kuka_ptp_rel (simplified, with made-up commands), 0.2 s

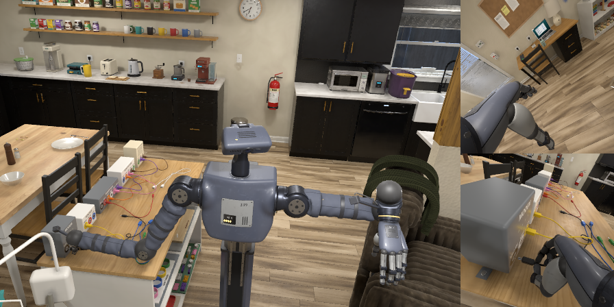R joints 7 25 87 74 -45 -85 104, 4 -768 31, -4 -37 -93, -99 11 0, 0, tips 17 36 106, 19 54 107, 6 44 68, -9 41 60, -22 40 55. L joints 8 88 34 111 90 -95 20, 410 452 472, 0 0 -100, -100 0 0, 96, tips 15 12 123, 21 -106 124, 4 -106 125, -13 -107 122, -28 -104 102. Torso joints 802. Base. Camera 1271 77 1198, -90 -9 -42, -11 99 4

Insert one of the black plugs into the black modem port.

R: PTP_REL {A1 0.00, A2 -0.08, A3 0.00, A4 0.18, A5 0.00, A6 -0.05, A7 -0.06}
L: PTP_REL {A1 0.02, A2 -0.12, A3 0.04, A4 -0.06, A5 -0.07, A6 -0.08, A7 -0.11}
